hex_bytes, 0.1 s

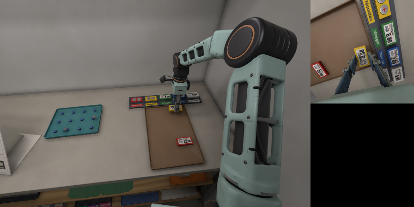R 115 586 573, 0 100 0, -3 0 100, 39. Base. Camera 639, 0 70 71, 100 0 0

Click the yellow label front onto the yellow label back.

8518277AB7F98019D1C7B800800800
